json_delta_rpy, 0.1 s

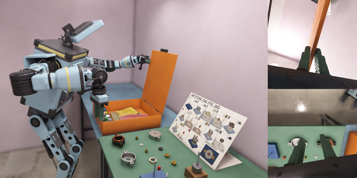R 424 -454 246, 0 -1 -100, -64 77 0, 36. L 656 316 424, 45 -89 0, 88 44 -18, 13. Base. Camera 660 -1285 642, -8 96 -28, 99 10 5

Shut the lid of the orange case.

{}
